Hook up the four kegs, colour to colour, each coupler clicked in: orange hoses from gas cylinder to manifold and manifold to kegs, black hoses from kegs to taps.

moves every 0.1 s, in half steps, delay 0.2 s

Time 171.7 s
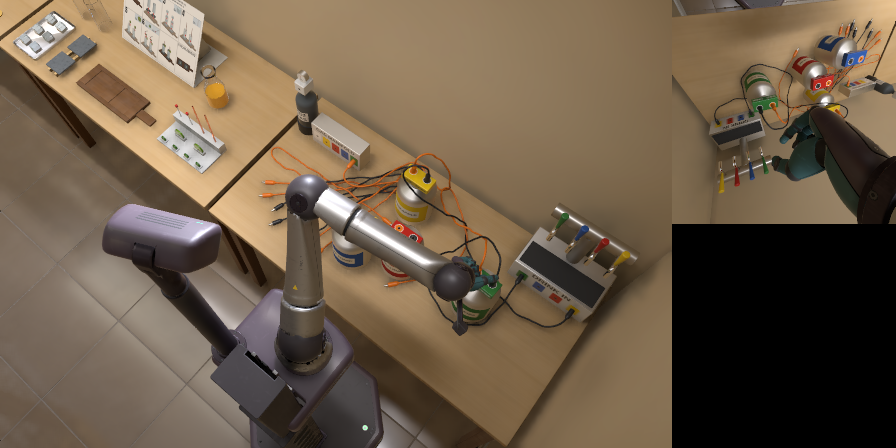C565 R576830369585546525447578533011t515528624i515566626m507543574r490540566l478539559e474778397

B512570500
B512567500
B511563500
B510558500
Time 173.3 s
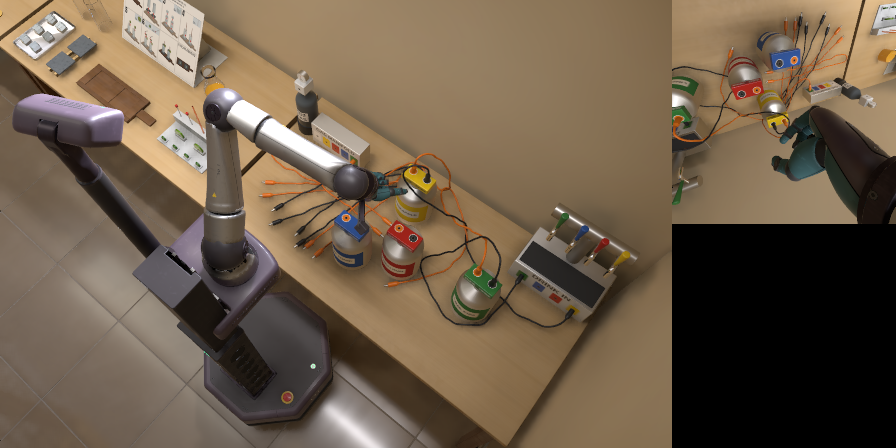C565 R529830424585546525447578533011t515528624i515566626m507543574r490540566l478539559e426778452

B501505500
B501506500
B501506500
B501507500
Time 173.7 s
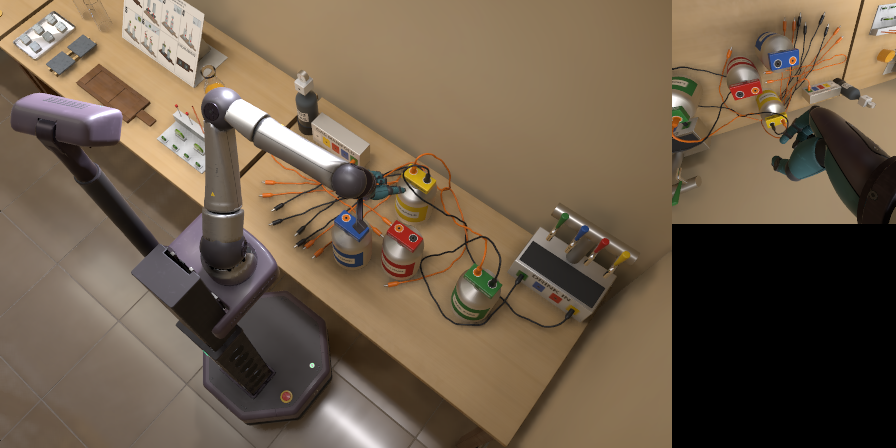C565 R527830425585546525447578533011t515528624i515566626m507543574r490540566l478539559e425778453

B502508500
B502508500
B502509500
B501509500
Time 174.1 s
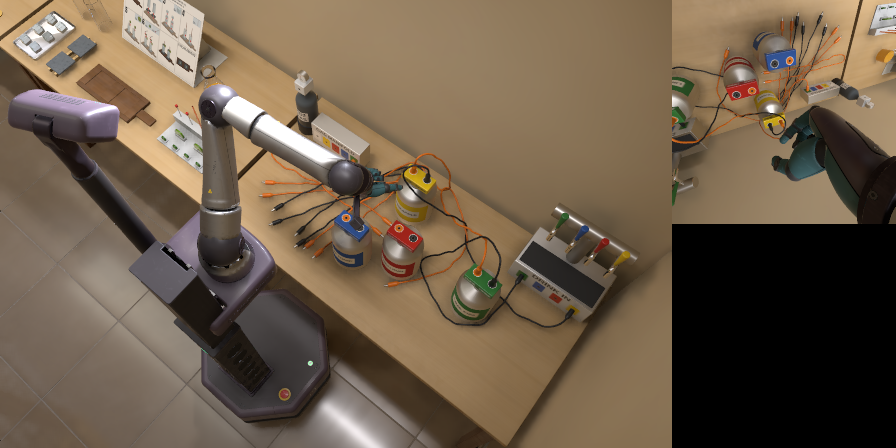C565 R525830427585546525447578533011t515528624i515566626m507543574r490540566l478539559e423778455

B501510500
B502510500
B502511500
B502511500
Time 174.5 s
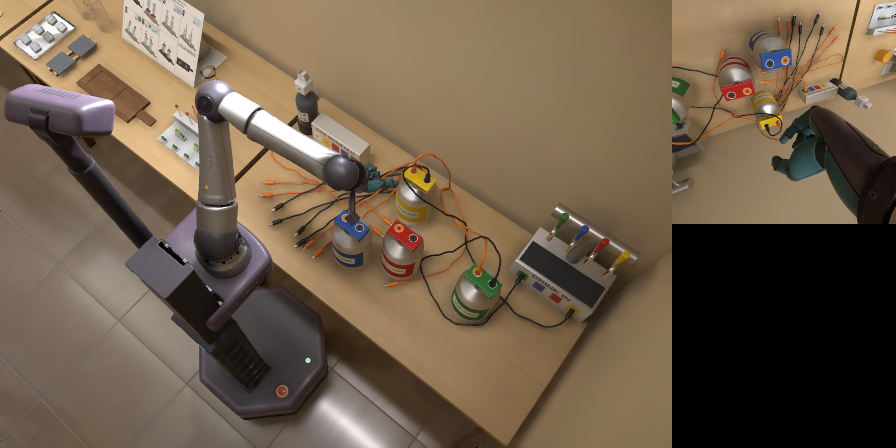C565 R523830430585546525447578533011t515528624i515566626m507543574r490540566l478539559e420778458

B502511500
B502511500
B502511500
B502511499
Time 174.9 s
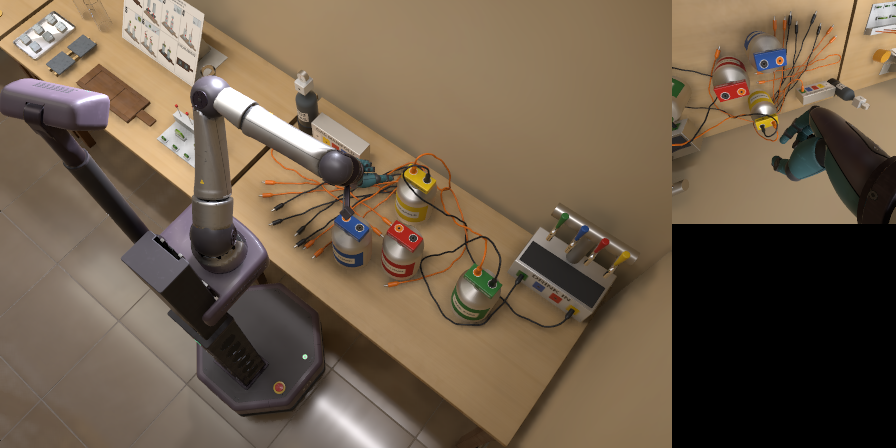C565 R520830434585546525447578533011t515528624i515566626m507543574r490540566l478539559e417778462

B502511500
B502510500
B502510500
B501509500
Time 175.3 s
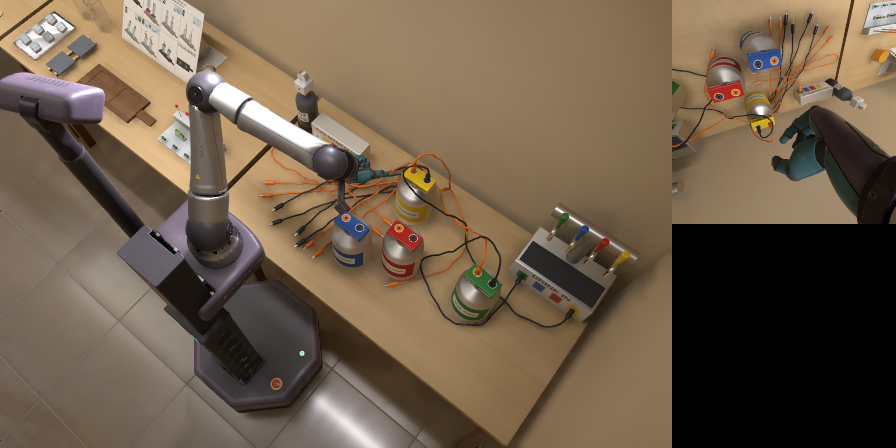C565 R516830438585546525447578533011t515528624i515566626m507543574r490540566l478539559e414778466

B501509500
B501508500
B502508500
B501507500
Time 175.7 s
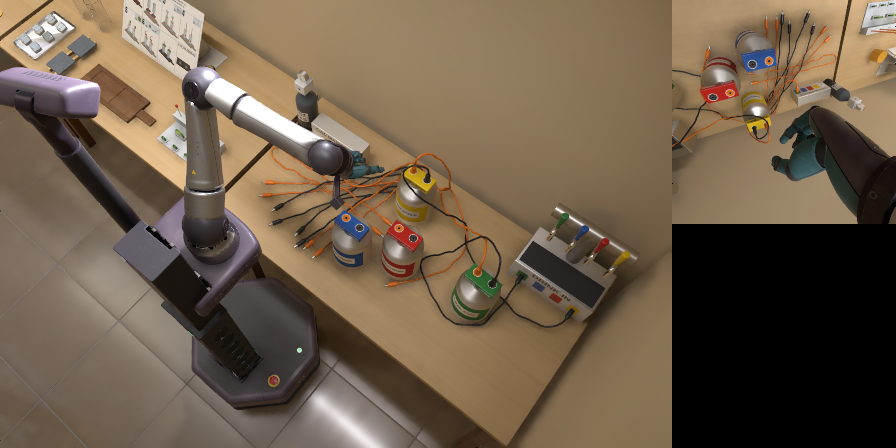C565 R514830440585546525447578533011t515528624i515566626m507543574r490540566l478539559e412778468

B501506500
B501505500
B501505500
B501504500
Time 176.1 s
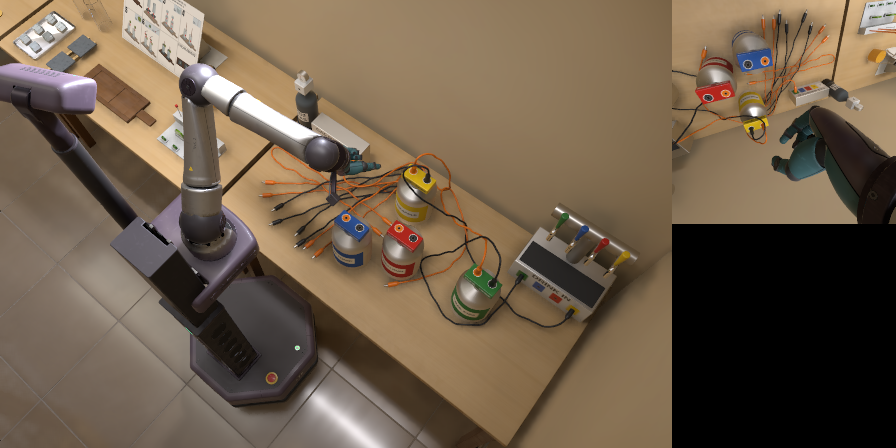C565 R512830443585546525447578533011t515528624i515566626m507543574r490540566l478539559e410778471

hold
B500501500
hold
hold
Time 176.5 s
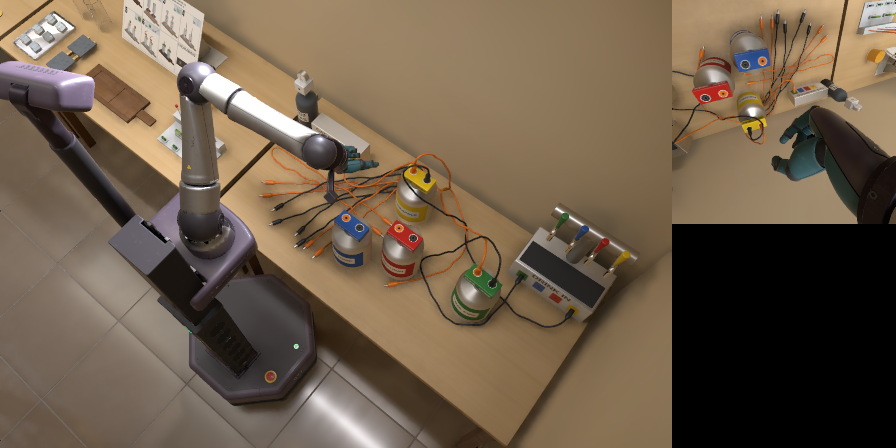C565 R511830444585546525447578533011t515528624i515566626m507543574r490540566l478539559e409778472

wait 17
Rt500499500i500501500
Rt500492502i499510502
Rt500478502i499524501
Rt500467500i500533499
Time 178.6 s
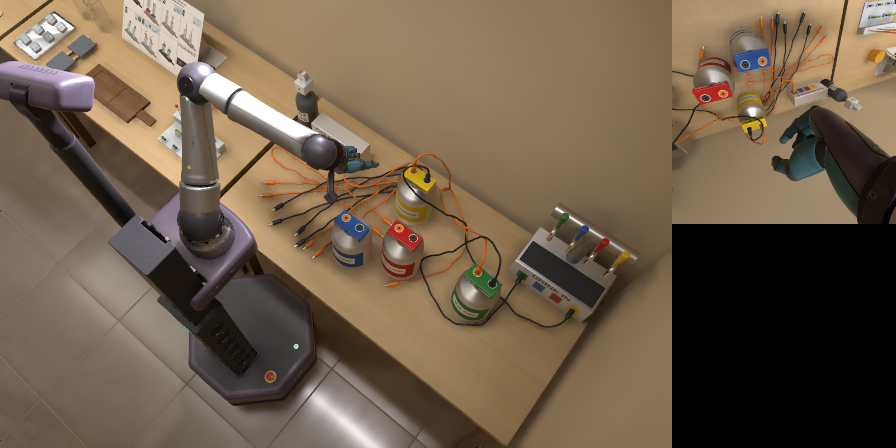C565 R511830444585546525447578533012t515528624i515566626m507543574r490540566l478539559e409778472

Rt500468497i501530496
Rt500479496
hold
hold
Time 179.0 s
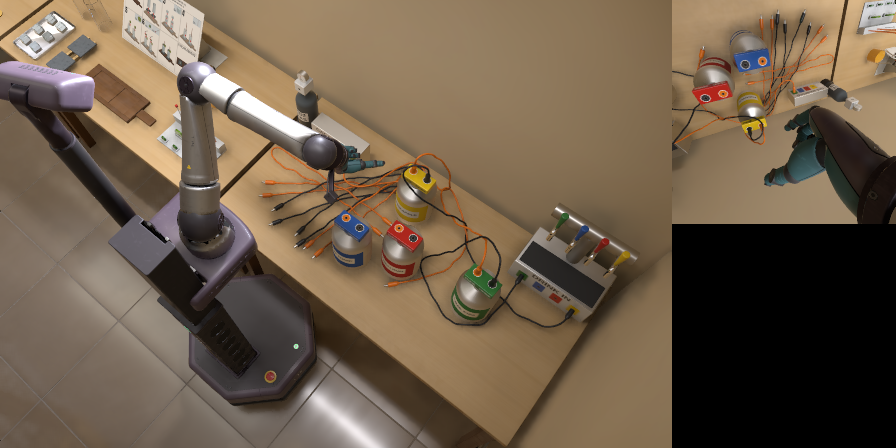C565 R511830444585546525447578533058t515498626i515599626m507543574r490540566l478539559e409778472

Ri500501500
Rt500506501i500497501
R504498501509498496500t500516501i499489502
R510498508523496493500t500517497
R521494524540494486500t500514493i500487497
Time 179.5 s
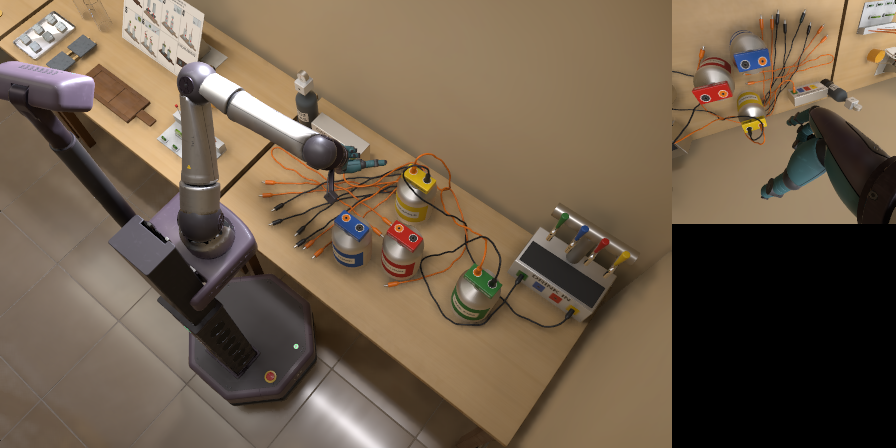C565 R511830444585546525447578533070t515489623i515605624m507543574r490540566l478539559e409778472

R533490540552492477500t501512485i501490493
R543482559559492468500t501510486i500489487
R549474572561496461500t501512490i501489485
R552466583559502457500t501514495i501489489
